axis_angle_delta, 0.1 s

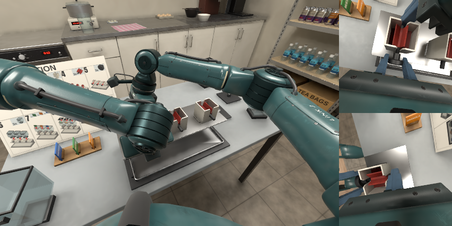R 458 36 135, -17 31 -93, 97 24 -9, 0. L 363 10 132, 46 12 -88, 25 -97 -1, 36. Base. Camera 110 -16 484, 73 -13 -67, -18 -98 0

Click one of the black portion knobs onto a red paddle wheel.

right position: 0.3 0.1 -0.1; rotation: -0.40 0.78 0.48 0.9
left position: -0.2 -0.1 -0.1; rotation: 0.19 -0.89 0.41 1.6; gripper: 0.0
base: 0.0 0.0 0.0
